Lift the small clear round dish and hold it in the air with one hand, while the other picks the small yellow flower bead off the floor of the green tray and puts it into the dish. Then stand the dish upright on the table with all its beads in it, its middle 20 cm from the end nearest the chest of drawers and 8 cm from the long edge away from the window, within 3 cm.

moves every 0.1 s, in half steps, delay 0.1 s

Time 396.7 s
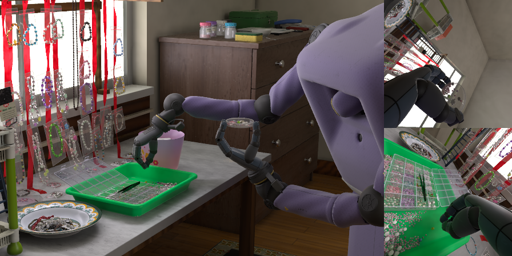C514 R468643722500600500405500470000t516537604i526546607m507546607e563603739 L532590623500400500600500494060t517498606i526422607m507422607e605621572

Ri500498499
hold
hold
hold
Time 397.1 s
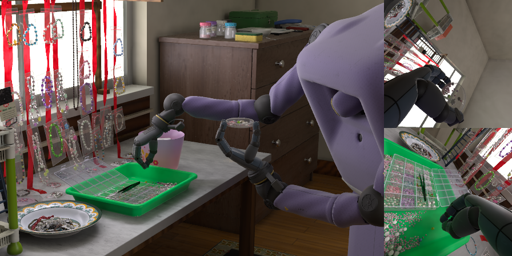C514 R468643722500600500405500470000t516537604i526546607m507546607e563603739 L532590623500400500600500494060t517498606i526422607m507422607e605621572

hold
hold
hold
Ri500497499
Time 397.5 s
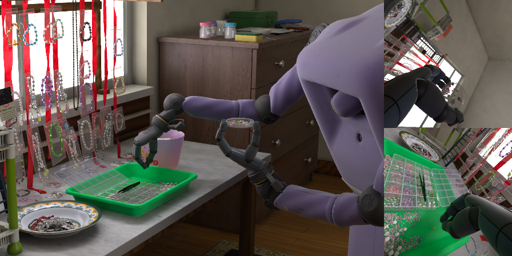C514 R468643722500600500405500470000t516537604i526546607m507546607e563603739 L532590623500400500600500494060t517498606i526422607m507422607e605621572

hold
hold
hold
hold
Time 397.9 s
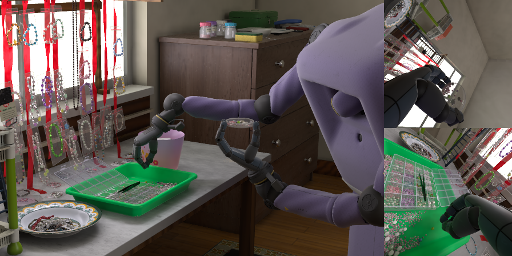C514 R468643722500600500405500470000t516537604i526545607m507545607e563603739 L532590623500400500600500494060t517498606i526422607m507422607e605621572

hold
Ri500498499
Rt499497500i500501499m500503500
Rt499491501i500505500m500507501
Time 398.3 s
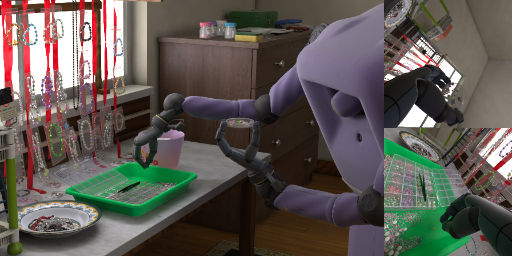C514 R468643722500600500405500470000t516537604i526545607m507545607e563603739 L532590623500400500600500494060t517498606i526422607m507422607e605621572

Rt499489501i500507500m500509501
hold
Ri500503500m500504500
Rt501499501
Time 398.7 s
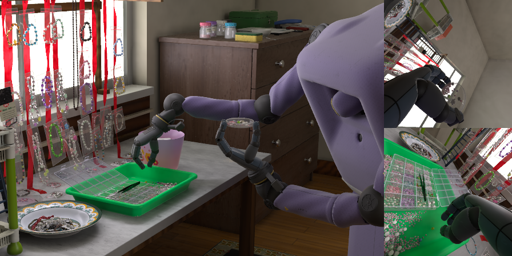C514 R468643722500600500405500470010t515527605i526553607m507553607e563603739 L532590623500400500600500494060t517498606i526422607m507422607e605621572

hold
Rm500500499
Rt501501500
hold
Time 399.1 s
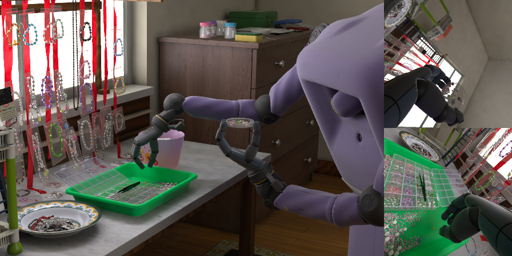C514 R468643722500600500405500470011t516527606i526553607m507553607e563603739 L532590623500400500600500494060t517498606i526422607m507422607e605621572

hold
hold
hold
hold
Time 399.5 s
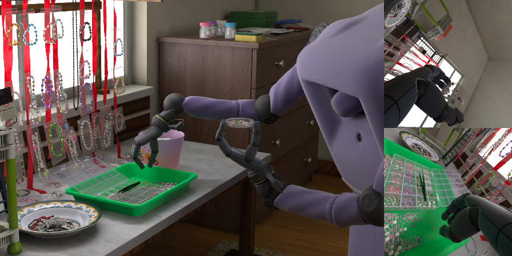C514 R468643722500600500405500470010t517527606i526553607m507553607e563603739 L532590623500400500600500494060t517498606i526422607m507422607e605621572

R502506496500502500500
R501514492500506500500
R503524488501510502500
R505528486501510502500
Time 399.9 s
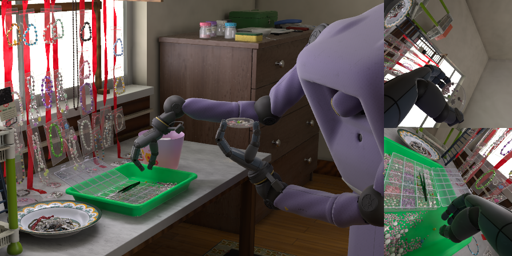C514 R468645721500600500404500473010t517527606i526553607m507553607e563604738 L532590623500400500600500494060t517498606i526422607m507422607e605621572

R503532488498508501500
R502532493
R502526496500502500500
R502518499
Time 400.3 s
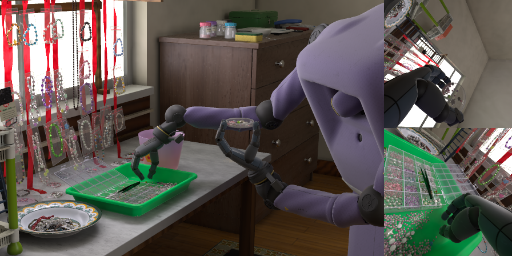C514 R468652719500600500403500478010t517527606i526553607m507553607e565607735 L532590623500400500600500494060t517498606i526422607m507422607e605621572

hold
hold
hold
hold
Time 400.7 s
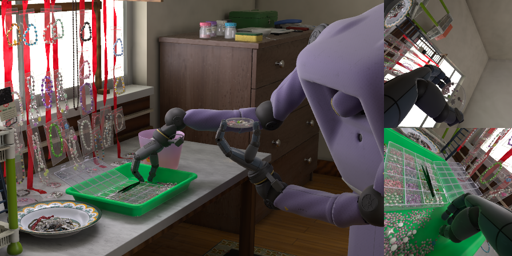C514 R468653719500600500402500478010t517527606i526553607m507553607e564607734 L532590623500400500600500494060t517498606i526422607m507422607e605621572

hold
hold
hold
hold
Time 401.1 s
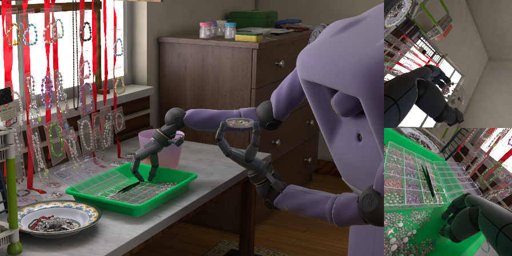C514 R468653719500600500402500478010t517527606i526553607m507553607e564607734 L532590623500400500600500494060t517498606i526422607m507422607e605621572

hold
hold
hold
R503502500
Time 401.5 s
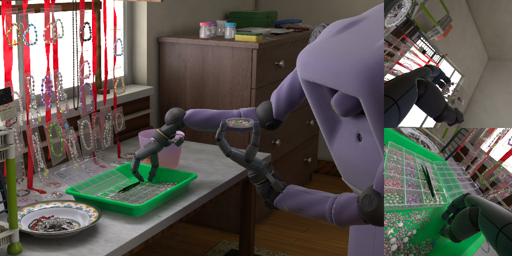C514 R468653719500600500402500478010t517527606i526553607m507553607e564607734 L532590623500400500600500494060t517498606i526422607m507422607e605621572

R503504500500502500500
hold
hold
hold
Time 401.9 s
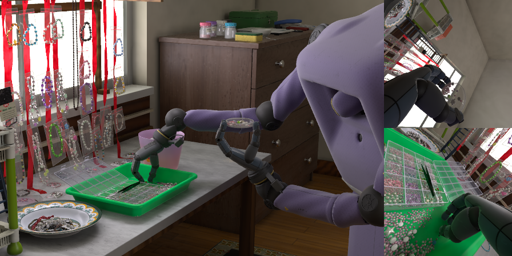C514 R468654719500600500402500479010t517527606i526553607m507553607e565608734 L532590623500400500600500494060t517498606i526422607m507422607e605621572

Rt500505500i500495500m500495500
hold
Rt500505500i500495500m500495500
Rt500505500i500495500m500495500
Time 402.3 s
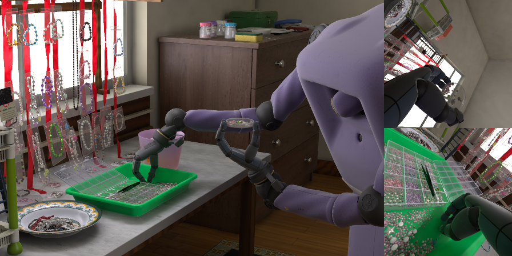C514 R468654719500600500402500479002t517531606i526549607m507549607e565608734 L532590623500400500600500494060t517498606i526422607m507422607e605621572

Rt500505500i500495500m500495500
Rt501508498i500494498m500497499
Rt502520491i500487493m500493496
Rt503524488i500484490m500491495
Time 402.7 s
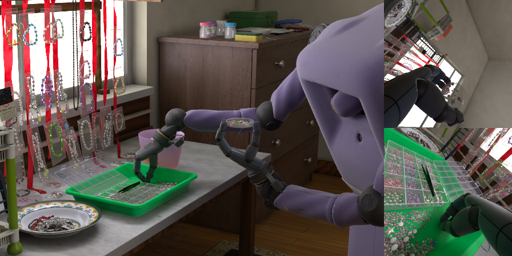C514 R468654719500600500402500479000t517535606i526545607m507545607e565608734 L532590623500400500600500494060t517498606i526422607m507422607e605621572

Rt502515494i500490495m500495498
Rt502514494i500490495m500495498
Rt504526485i500482489m500491495
Rt505531481i500479486m500488494
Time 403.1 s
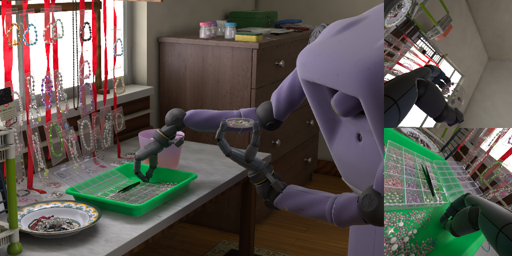C514 R468654719500600500402500479000t517538605i526543606m507543606e565608734 L532590623500400500600500494060t517498606i526422607m507422607e605621572

hold
hold
Rt504525485i500482488m500491495
Rt503520489i500486491m500493496
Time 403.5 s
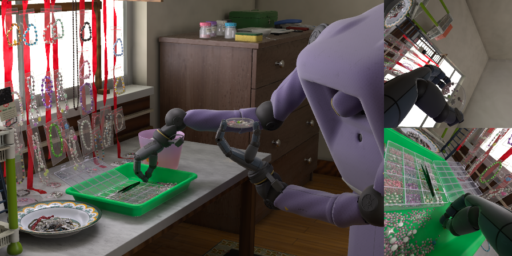C514 R468654719500600500402500479000t517541604i526542605m507542605e565608734 L532590623500400500600500494060t517498606i526422607m507422607e605621572

Rt502514493i500490494m500496497
Rt501508497i500494497m500498499
Rt501504498i500496498m500499499
Rt501502499i500497499m500499500
